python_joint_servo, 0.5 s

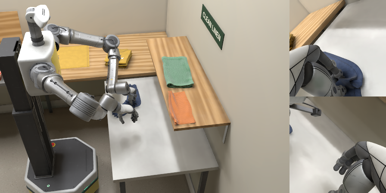R joints 84 78 -128 134 0 -44 110, 510 -252 892, 5 2 -100, 96 26 5, 44, tips 14 20 134, 24 81 136, 7 81 135, -11 81 132. L joints 73 20 -100 99 56 -102 162, 570 35 779, 1 1 -100, -49 -87 -2, 6, tips 16 -36 134, 25 -58 136, 6 -58 136, -11 -52 132. Torso joints 730. Base. Camera 411 -1580 2194, 11 76 -64, 99 -15 0
right.servo_j([1.474, 1.354, -2.239, 2.346, -0.007, -0.774, 1.915])
right.gripper.move(0.044)
right.move_thumb(0.014, 0.020, 0.134)
right.move_index(0.024, 0.081, 0.136)
right.move_middle(0.007, 0.081, 0.135)
right.move_ring(-0.011, 0.081, 0.132)
left.servo_j([1.269, 0.354, -1.738, 1.729, 0.976, -1.777, 2.823])
left.gripper.move(0.006)
left.move_thumb(0.016, -0.036, 0.134)
left.move_index(0.025, -0.058, 0.136)
left.move_middle(0.006, -0.058, 0.136)
left.move_ring(-0.011, -0.052, 0.132)
torso.move(0.730)
base.move(0.000, 0.000, 0.000)

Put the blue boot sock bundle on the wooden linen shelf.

right.servo_j([1.474, 1.356, -2.239, 2.348, -0.008, -0.775, 1.915])
right.gripper.move(0.045)
right.move_thumb(0.013, 0.020, 0.134)
right.move_index(0.025, 0.081, 0.135)
left.servo_j([1.302, 0.446, -1.677, 1.849, 1.000, -1.761, 2.758])
left.gripper.move(0.000)
left.move_thumb(0.018, -0.052, 0.130)
left.move_index(0.023, -0.046, 0.133)
left.move_middle(0.006, -0.051, 0.133)
left.move_ring(-0.011, -0.051, 0.131)
